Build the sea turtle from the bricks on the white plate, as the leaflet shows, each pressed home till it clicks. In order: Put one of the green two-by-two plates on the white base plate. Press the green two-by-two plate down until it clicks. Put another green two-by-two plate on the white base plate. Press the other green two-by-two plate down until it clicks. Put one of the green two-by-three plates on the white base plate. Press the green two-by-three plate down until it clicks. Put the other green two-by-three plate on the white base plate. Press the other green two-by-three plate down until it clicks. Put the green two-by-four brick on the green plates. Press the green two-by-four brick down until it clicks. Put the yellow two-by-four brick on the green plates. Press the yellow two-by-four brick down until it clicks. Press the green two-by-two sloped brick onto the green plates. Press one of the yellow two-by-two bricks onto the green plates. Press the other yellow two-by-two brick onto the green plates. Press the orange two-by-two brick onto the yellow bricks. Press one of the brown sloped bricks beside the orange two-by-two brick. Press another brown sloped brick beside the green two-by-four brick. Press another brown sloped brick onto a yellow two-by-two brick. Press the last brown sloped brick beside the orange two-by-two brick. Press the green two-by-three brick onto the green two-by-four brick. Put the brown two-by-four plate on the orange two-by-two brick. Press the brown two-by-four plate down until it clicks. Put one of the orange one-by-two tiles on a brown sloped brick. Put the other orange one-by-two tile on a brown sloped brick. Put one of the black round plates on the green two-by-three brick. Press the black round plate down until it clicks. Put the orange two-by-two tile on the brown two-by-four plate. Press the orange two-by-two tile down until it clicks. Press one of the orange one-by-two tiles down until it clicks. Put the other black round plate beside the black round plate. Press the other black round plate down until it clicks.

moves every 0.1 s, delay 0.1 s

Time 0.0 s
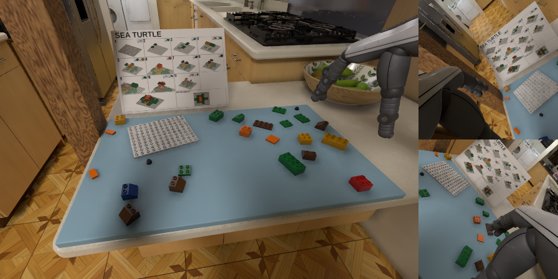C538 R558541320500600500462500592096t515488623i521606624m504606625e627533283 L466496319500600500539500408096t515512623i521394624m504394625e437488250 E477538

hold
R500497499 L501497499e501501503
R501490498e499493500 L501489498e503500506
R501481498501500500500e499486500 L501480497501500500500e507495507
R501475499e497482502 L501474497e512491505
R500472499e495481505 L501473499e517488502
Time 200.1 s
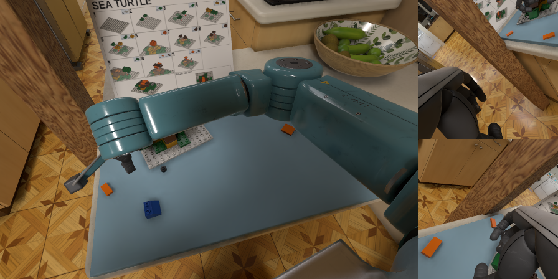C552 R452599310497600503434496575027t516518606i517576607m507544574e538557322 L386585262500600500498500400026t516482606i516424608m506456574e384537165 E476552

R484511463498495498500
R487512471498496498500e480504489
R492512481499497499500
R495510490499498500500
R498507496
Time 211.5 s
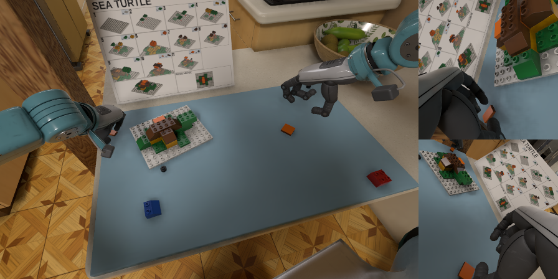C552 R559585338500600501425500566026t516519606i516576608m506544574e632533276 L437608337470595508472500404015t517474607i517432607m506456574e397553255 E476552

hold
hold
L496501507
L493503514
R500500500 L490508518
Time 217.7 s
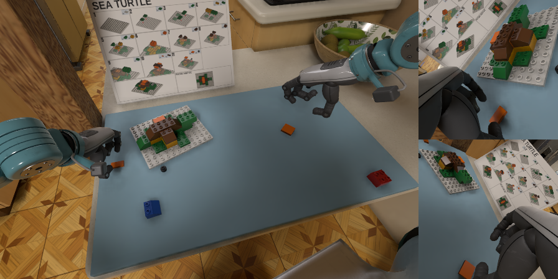C552 R560585338500600500425500566026t516519606i516576608m506544574e632533275 L444608316502600498489498401025t516480607i516425608m507456572e388558242 E476552

L497496496501532500500
L496497496500532500500
L496498495500532500500
L496499495501532500500
L497499495501531500500
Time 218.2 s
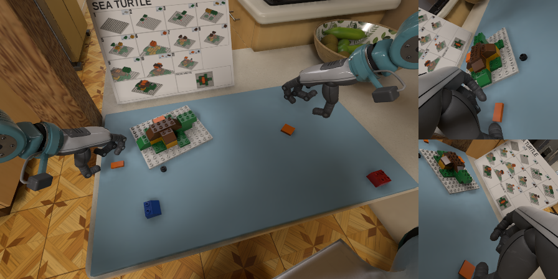C552 R560585338500600500425500566026t516519606i516576608m506544574e632533275 L442607314500600498436499423026t516482607i516425608m507457574e385553238 E476552

L498499496501529500500
L498499496500527500500
L498500497500523500500
L498501498500518500500
L498501498501512500500
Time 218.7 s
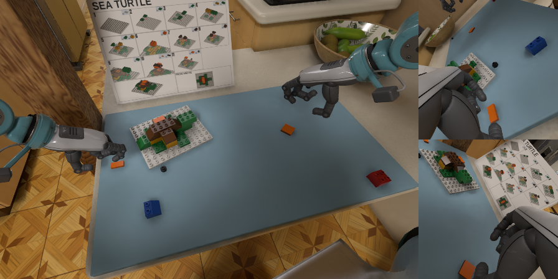C552 R560585338500600500425500566026t516519606i516576608m506544574e632533275 L441606312500600499407500463026t516482607i516425608m507457574e387555242 E476552

L499501498500508500500
L500501499500505500500
hold
hold
hold
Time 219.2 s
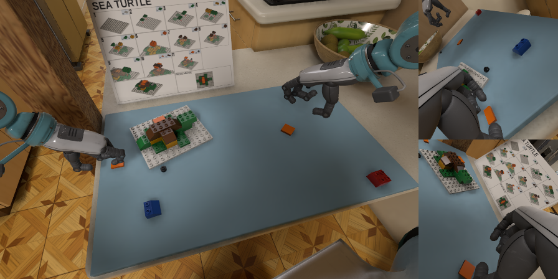C552 R560585338500600500425500566026t516519606i516576608m506544574e632533275 L440606311501600500403501477026t516482607i516425608m507457574e389556244 E476552

L504503505500499501500
L508507510
L511512512e510502513
Re500503500 L510517511
L506516507
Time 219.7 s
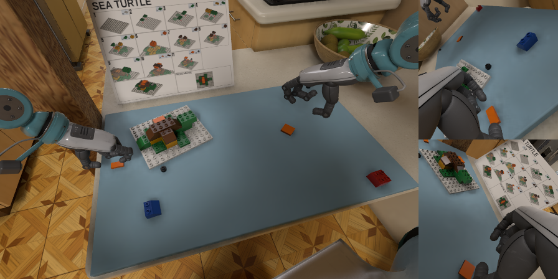C552 R560585338500600500425500566026t516519606i516576608m506544574e632533275 L444610315500600500403500476026t516482607i516425608m507457574e391556247 E476552

L502514503
L500509500
L500507499
L500504500
hold
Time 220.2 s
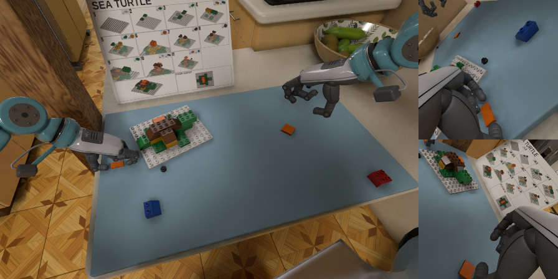C552 R560585338500600500425500566026t516519606i516576608m506544574e632533275 L445615316500600500403500476026t516482607i517425607m507457574e393559249 E476552

hold
Lt500495500i500505501
hold
Li500505500
Li501505500
Li501505500
Lt500501500i500505500
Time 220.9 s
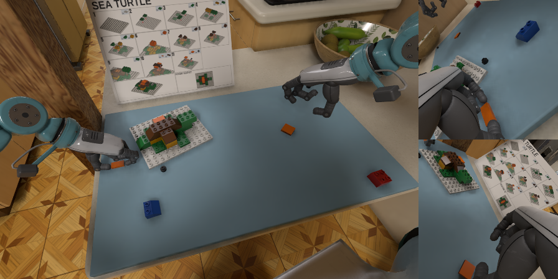C552 R560585338500600500425500566026t516519606i516576608m506544574e632533275 L445615317500600500403500476019t516477607i517429607m507457574e394559249 E476552

Lt500504500i500505500
Li500502500
Lt500498499
Lt501493499i501503499m500500498
Lt501491498i501505498m500500497
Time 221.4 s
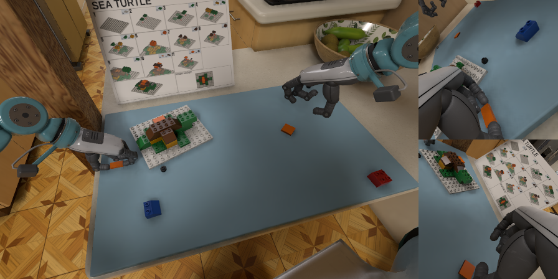C552 R560585338500600500425500566026t516519606i516576608m506544574e632533275 L445615317500600500403500476019t516479606i517433607m507457574e394559249 E476552

Lm500500497
L499500500i501506498m500500497
L500497500m500500497
L500492500m500500497
L500487500i501507497m500500497
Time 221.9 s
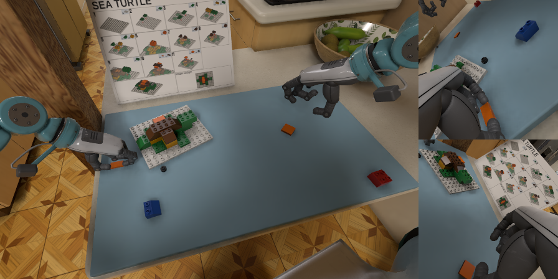C552 R560585338500600500425500566026t516519606i516576608m506544574e632533275 L445615316500600500403500476016t517475607i518433608m507457569e394559249 E476552

L500484500
L500484500m500500497
L500488500
hold
Lm500499498
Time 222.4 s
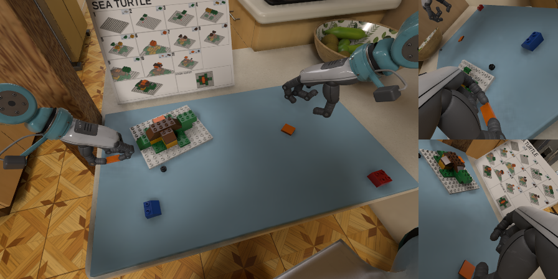C552 R560585338500600500425500566026t516519606i516576608m506544574e632533275 L445608316500600500403500476015t518475607i518433608m507457565e392556249 E476552

hold
hold
L506492503499498501500
L514484508499496501500
L527480517498493500500e514486519
L538483524497490500500e523486527
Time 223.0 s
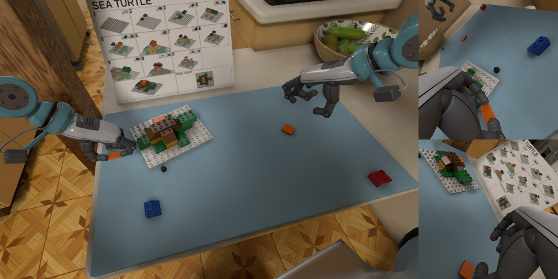C552 R560585338500600500425500566026t516519606i516576608m506544574e632533275 L449603319499600499404499472016t518475607i518433608m507456563e395553253 E476552

L542486527497488501500e528488529
L540491525497488501500e529492527
L536495522498490500500e528494522
L531498519498492499500e526496518
L525500516499493500500
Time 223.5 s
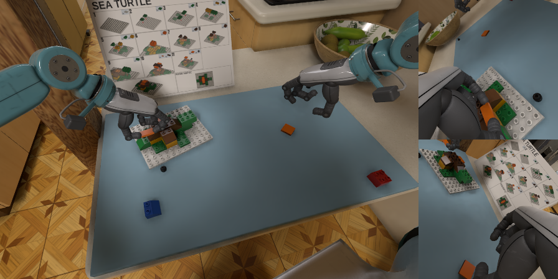C552 R560585338500600500425500566026t516519606i516576608m506544574e632533275 L467598330499600493411496455016t518475607i518433608m507456563e408549265 E476552

L519503512499494500500
L511506507
L504508502
L500506500
hold
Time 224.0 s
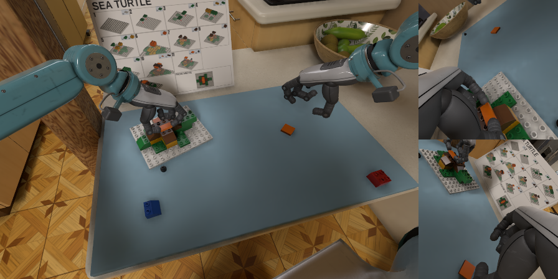C552 R560585338500600500425500566026t516519606i516576608m506544574e632533275 L476600336500600491414495448016t518475607i518433608m507456563e416549270 E476552

hold
hold
L500501500
L500502499500499500500t499495497m500499499
L500504499
L500504500
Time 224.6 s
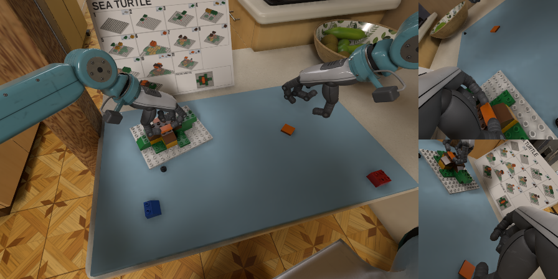C552 R560585338500600500425500566026t516519606i516576608m506544574e632533275 L476602335500600491415495448016t517475607i518433608m507455563e415550269 E476552

L500504501
L500503501
L500503500
L500504500
hold
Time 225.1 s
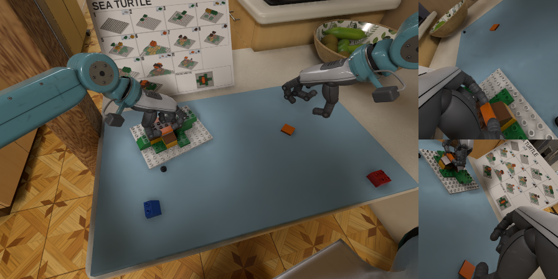C552 R560585338500600500425500566026t516519606i516576608m506544574e632533275 L476603335500600491415495448016t517475607i518433608m507455562e416551269 E476552

L499503500
hold
L500503500
hold
hold
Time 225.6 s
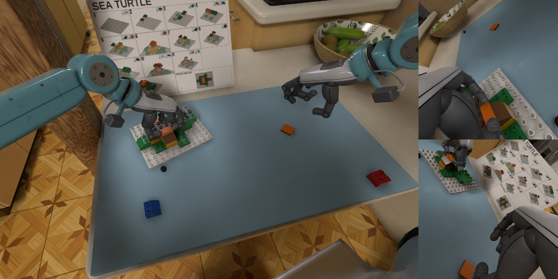C552 R560585338500600500425500566026t516519606i516576608m506544574e632533275 L476604336500600491415496448016t517475606i518433607m507455562e416551269 E476552

L500505499t499492497i502511496m500500501
L499507499501500501500t499489496i502513495
L499508499i502514494
L499508499501500501500
L499509499t500489496i502512495
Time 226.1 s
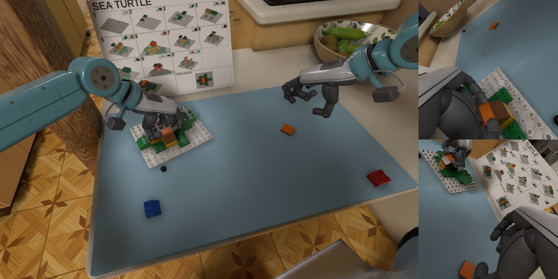C552 R560585338500600501425500566026t516519606i516576608m506544574e632534275 L476605336500600493415496447016t516475606i518434607m507455563e415552269 E476552

L499508499
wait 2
L500504499t500494498i501506498
L500501500t499500500i500501500
L500500500500500500500t500501500i500499500
L500499500t500502500i500499500
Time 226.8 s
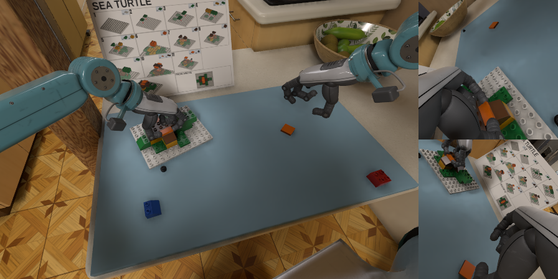C552 R560585338500600500425500566026t516519606i516576608m506544574e632533275 L476605335499600493415495447016t517475606i518433606m507455563e415552269 E476552

L500492497t500503500i500498500
L499486491501501500500t500504501i500498500
L496487474502502500500t500505500i499493500m500501504e475490487
L493494458503503499500i499494501m500500506e464493477
L492501453503503499500m500500506
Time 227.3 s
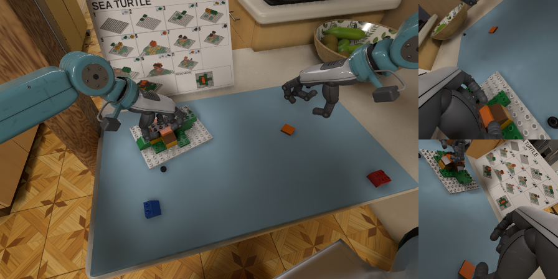C552 R560585338500600500425500566026t516519606i516576608m506544574e632533275 L475600330499600495415496448022t516479607i518429607m507455564e410549266 E476552

L493506456502503499500m500500506
L495510464501503499500m500501505
L496512472501502500500
L498512482501501500500m500501502
L499511491
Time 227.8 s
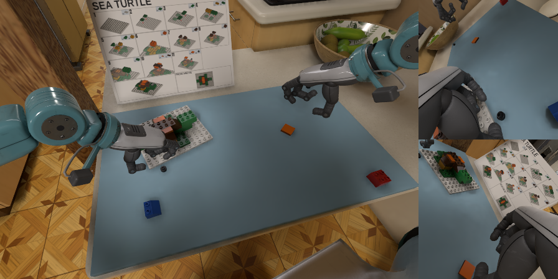C552 R560585338500600500425500566026t516519606i516576608m506544574e632533275 L472604310500600500412500452026t516481606i517425607m507456573e396550254 E476552

L500507497
hold
hold
hold
L503503506t500495500i500505500
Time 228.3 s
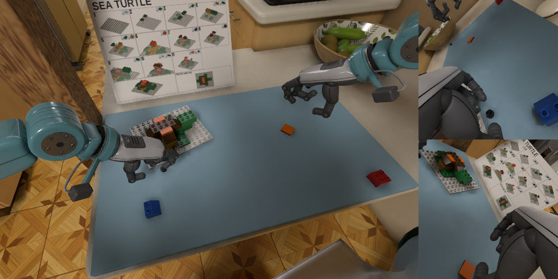C552 R560585338500600500425500566026t516519606i516576608m506544574e632533275 L472607308500600500412500453026t516481606i517425607m507457574e394552253 E476552

L506506512
L508512515500501500500i500505500
L507516514i500503500
L504517508
L502514503t501498500
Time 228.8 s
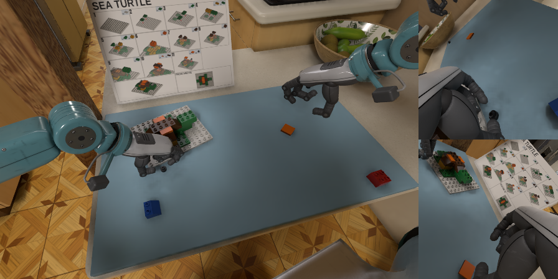C552 R560585338500600500425500566026t516519606i516576608m506544574e632533275 L475612313500600500412500453018t516476606i517431607m507457574e399555256 E476552

L500510500t500499499i500503499
L500506500t501500500i500500501e500500501
L500503500t500499500i500502500
Li500499501
Lt500499500i500498501
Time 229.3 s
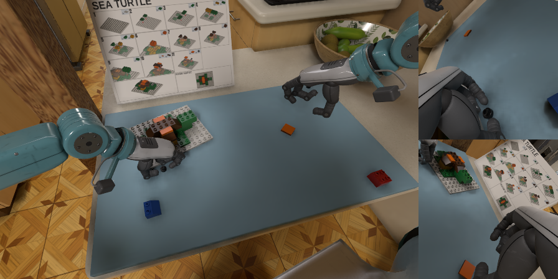C552 R560585338500600500425500566026t516519606i516576608m506544574e632533275 L475615314500600500412500453015t517475606i517433607m507457574e400556257 E476552

hold
Lt500498500i500502501
Lt500495500i500504500
hold
Li500505500
Lt500498500i500504500
Li500504500
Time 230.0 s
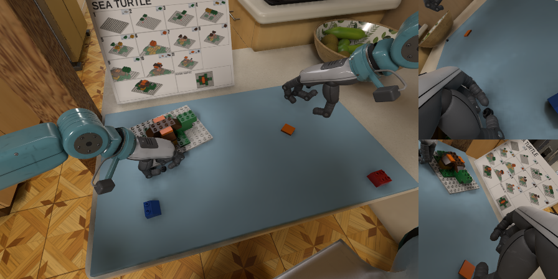C552 R560585338500600500425500566026t516519606i516576608m506544574e632533275 L475615314500600500412500453009t517470606i518436607m507457574e400556257 E476552

Lt500498500i500505500
Lt500497500
Lt500497500i500504500
Lt501501500i500501500
Lt501499499i501502499m500500499
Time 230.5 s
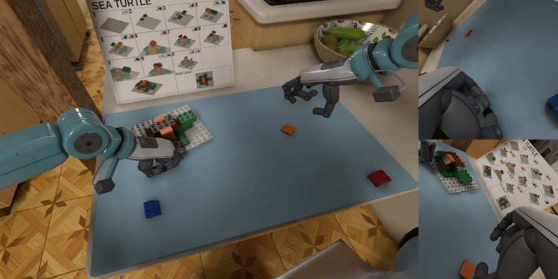C552 R560585338500600500425500566026t516519606i516576608m506544574e632533275 L475615314500600500412500453004t517467607i518440608m507457574e400556257 E476552

L499502500t501497498i501504498m500500497
L499501500
L499498500m500500497
L499495500t500496499i501505499m500500497
L500489500m500500497
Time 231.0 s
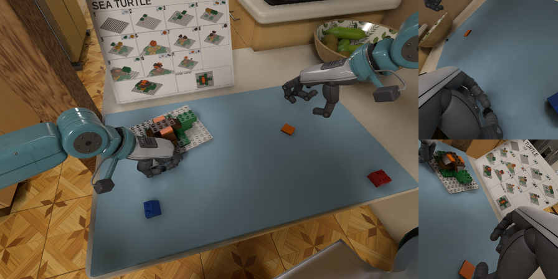C552 R560585338500600500425500566026t516519606i516576608m506544574e632533275 L475615314500600500412500453004t518467606i519441608m507457570e400556257 E476552

L501485500m500500497
L500484500
L500486500t500496498i500504497m500500497
L500492500
L500497500m500500497
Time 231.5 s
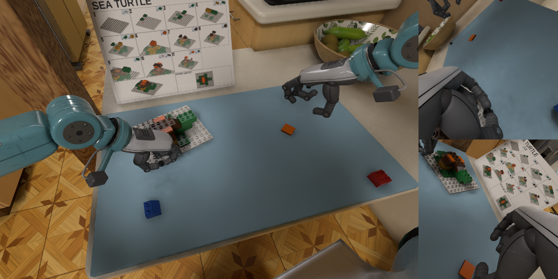C552 R560585338500600500425500566026t516519606i516576608m506544574e632533275 L475608314500600500412500453004t518467607i519441608m507457566e399553257 E476552

hold
hold
L503492507500498500500m500499499
L507484516500495500500
L513482531500490501500
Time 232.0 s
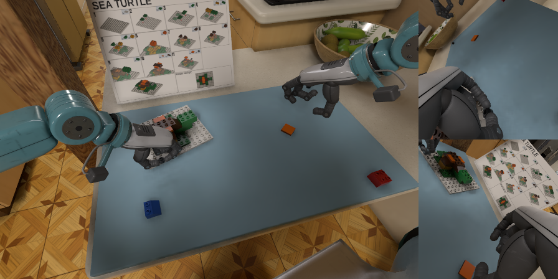C552 R560585338500600500425500566026t516519606i516576608m506544574e632533275 L476605316500600500413500451004t518467607i518441608m507456563e400552258 E476552

L517484543501485501500e529486525
L519488547501484501500
L518492545501484501500
L517496540501486501500
L515498535501488501500
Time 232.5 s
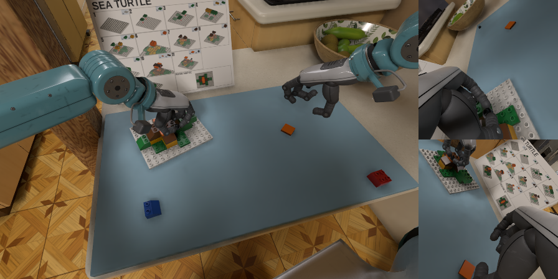C552 R560585338501600500425500566026t516519606i516576608m506544574e632533275 L484599337498600500428499431004t518467607i518441608m507456563e415547269 E476552

L512501529501490501500
L508504522502492500500
L504507513
L502508505
L500506501
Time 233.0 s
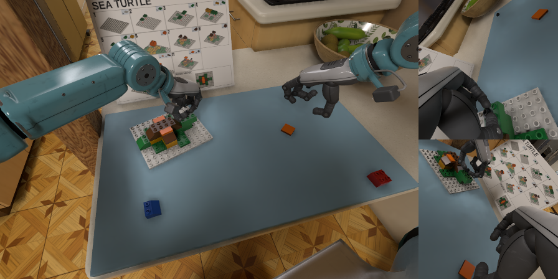C552 R560585338500600500425500566026t516519606i516576608m506544574e632533275 L489601349498600501438499422004t518467607i518441608m507456563e428547275 E476552

L500503500500500501500
hold
hold
hold
L501501499501500500500
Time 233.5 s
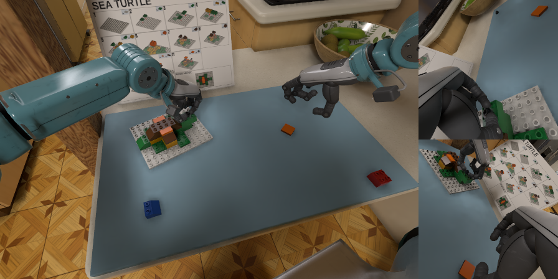C552 R560585338500600500425500566026t516519606i516576608m506544574e632533275 L489602349497600501438499422004t518467607i518441608m507456563e429548275 E476552

L501501499502500500500
L501502499
L500503500
L500504500
L500504500
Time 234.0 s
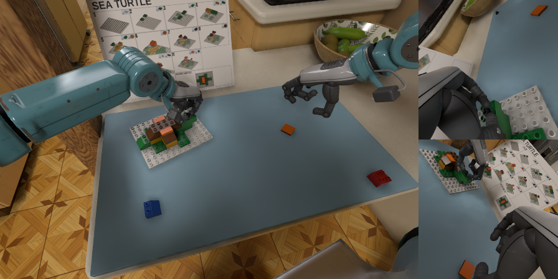C552 R560585338500600500425500566026t516519606i516576608m506544574e632533275 L489603349497600503438500422004t518467607i518441608m507456563e428549275 E476552

L500503500
L500503500
hold
hold
L500502500t500498499i501502499
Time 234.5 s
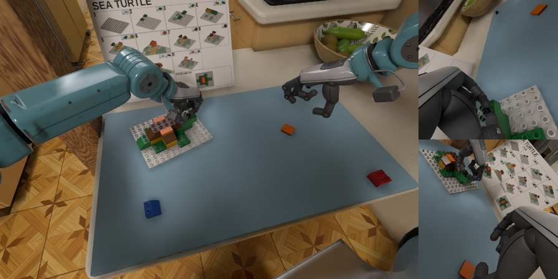C552 R560585338500600500425500566026t516519606i516576608m506544574e632533275 L489603349497600503438501422004t518467607i518441607m507456563e428549275 E476552

L500500500t500500501i500501500
Lt500501500i500499500
Lt500502500i499498500
Lt500503501i499497500
Lt500503500i500496500
Lt500506501i499492500m500501504
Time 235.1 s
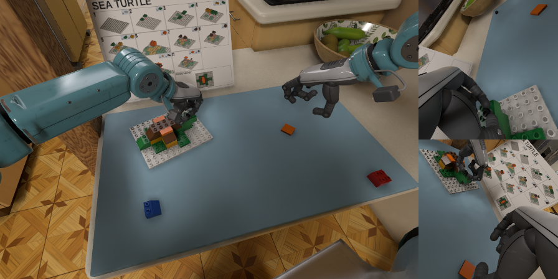C552 R560585338500600500425500566026t516519606i516576608m506544574e632533275 L489603349497600503438500422007t518469607i518439607m507456563e428549275 E476552

Li499492500m500501507
Lt499503499i499495500m500501507
Li499498501m500500506
L500499500i500500501m500500504
L500494500m500500503
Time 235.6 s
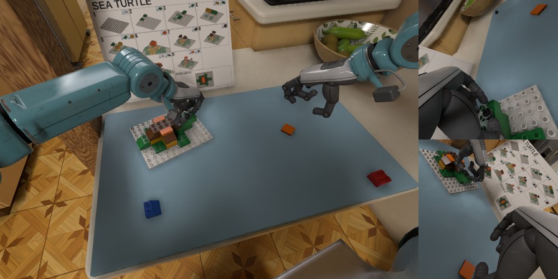C552 R560585338500600500425500566026t516519606i516576608m506544574e632533275 L489603349497600503438500422016t517475606i517431607m507457572e428549275 E476552

L501489501501500499500e498492500
L503489506503500495500
L505493511506500491500
L505499511506500491500
L504503507504500494500
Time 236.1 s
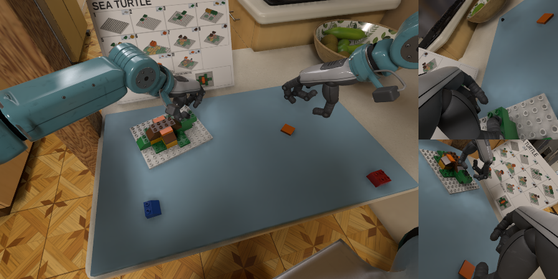C552 R560585338500600500425500566026t516519606i516576608m506544574e632533275 L491599351503600507438508422016t517475606i517431608m507457574e427548275 E476552

L502504504
L501505501501500499500
L500505500
L499506499
L499507499
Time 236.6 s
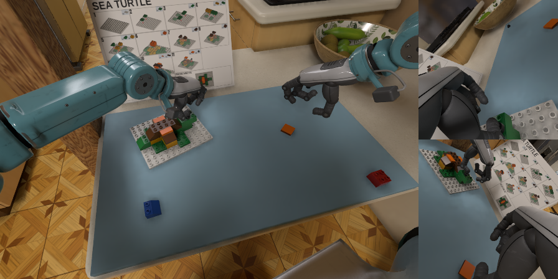C552 R560585338500600500425500566026t516519606i516576608m506544574e632533275 L492601353509599511439514422015t517474606i517431608m507457574e427551274 E476552

L500507499t501501501
L500507500t501501502
hold
Lt501502503
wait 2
R504508502500499500500 L500502501t501503504
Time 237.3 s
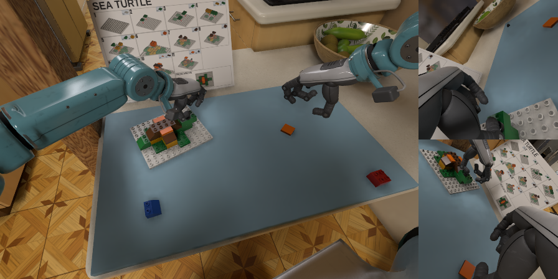C552 R560585338500600501425500566026t516519606i516576608m506544574e632534275 L492601353509599511439514422015t517474605i517431608m507457574e427552274 E476552

R508518504500498500500 L500498500
R510529504499497500500 L497490498500499500500t501503503
R509535503500497500500 L491483492500498500500
R506534502500498500500 L478479481499496500500t500500499e468484490
R503529501500499500500 L465480470499494501500t500499498e455483481
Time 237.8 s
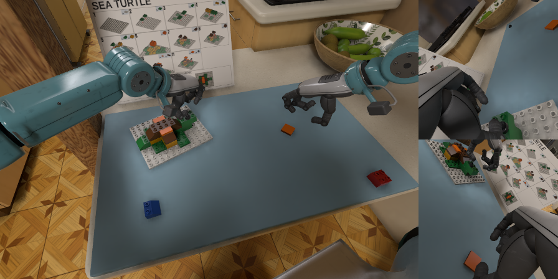C552 R563596340500600500422500563026t516519606i516576608m506544574e632533275 L490597352509599511440514422018t518476609i517431608m507457574e424549273 E476552

R501522501500499500500 L457484463498493501500t499498498e449485473
R500515500 L454487460498492501500e450489468
R500509500 L453491458498492501500e453491464
L453491458498492501500
L452492458497492501500
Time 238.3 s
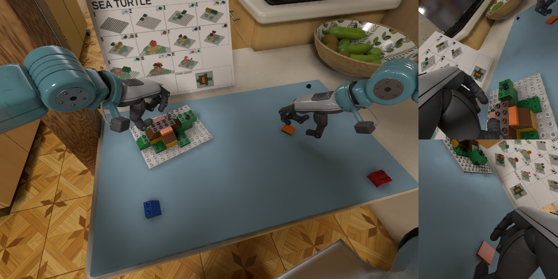C552 R564606340500600500421500562026t516519606i516576608m506544574e631535277 L469589333506599510450512414016t517475607i517431608m507457574e399542259 E476552

L452494459497491501500
L452495459497491501500
L452495458497492501500e472493447
L452496458497492501500e476492444
L452497458497492501500e481494442
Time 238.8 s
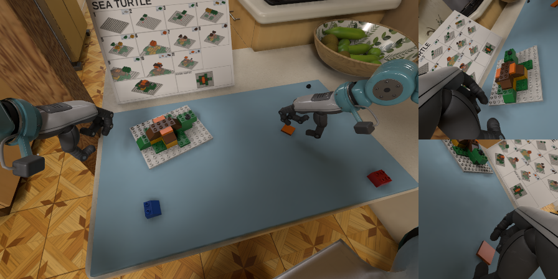C552 R564606340500600500421500562026t516519606i516576608m506544574e631535278 L444586311503600508464508407016t517475607i517431608m507457574e381540234 E476552

L452497458497492501500e486496440
L452497458498491501500e491497437
L452498459498491500500
L452498459497492500500
L453499459497492501500
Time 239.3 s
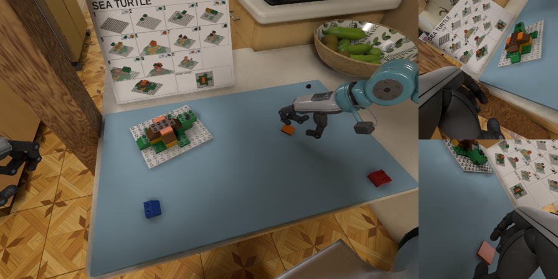C552 R564606340500600500421500562026t516519606i516576608m506544574e631535278 L418584289501600505479505402016t517475607i517431608m507457574e374538201 E476552

L454500460498492501500
L457500463498492500500
L461501467498493500500
R500500500 L468502473498495500500
L475502478498496501500
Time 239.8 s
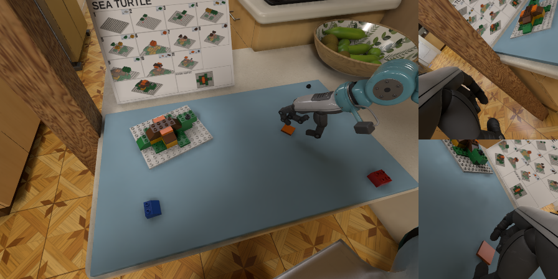C552 R564606340500600500421500562026t516519606i516576608m506544574e631535278 L395584269501600502493502400016t517475607i517431608m507457574e381538173 E476552

L482503485499497501500
L488504490499498500500
L494503495
L498501498
hold
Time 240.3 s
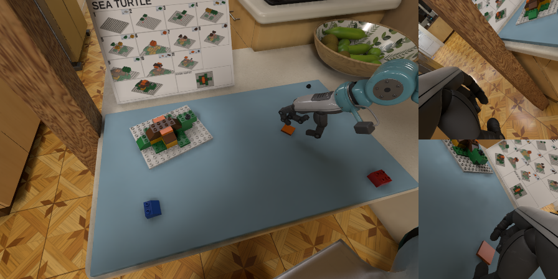C552 R564606340500600500421500562026t516519606i516576608m506544574e631535277 L386585261500600500498500400016t517475607i517431608m507457574e384538165 E476552

hold
R498503506
R495506513
R494512516
R495517515
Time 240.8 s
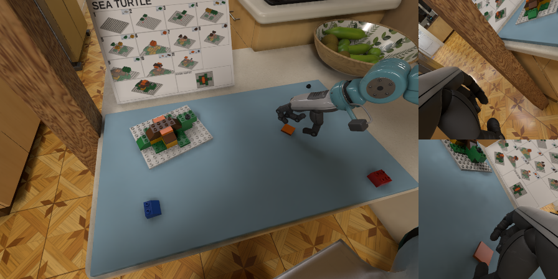C552 R563608343500600500421500562026t516519606i516576608m506544574e630536280 L386585261500600500498500400016t517475607i517431608m507457574e384538165 E476552

R497517509
R499514503
R500510500
R500506500
R500503500
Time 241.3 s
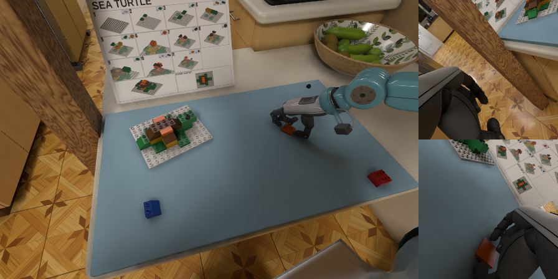C552 R562615347500600500421500562026t516519606i516575608m506544574e628540286 L386585261500600500498500400016t517475607i517431608m507457574e384538165 E476552

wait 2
Rt500504500i500495500
hold
Rt501504500
Ri501495500
hold
